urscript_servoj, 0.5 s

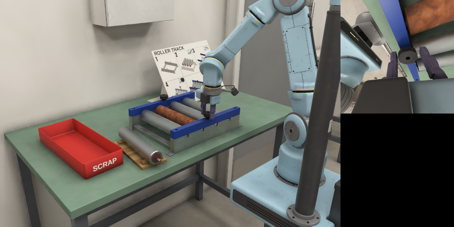R joints 19 13 41 132 -27 45 -60, 385 98 108, 0 -1 -100, 99 -16 1, 44. Torso joints 479. Base. Camera -399 951 589, 71 -59 -38, -64 -77 -1
servoj([0.3366, 0.2313, 0.7191, 2.3014, -0.4638, 0.7912, -1.0494])
rq_move(99)
set_torso([0.479])
set_base([0.000, 0.000, 0.0000])

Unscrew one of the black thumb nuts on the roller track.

servoj([0.0991, 0.2388, 0.4937, 2.2481, -0.4048, 0.8095, -0.0782])
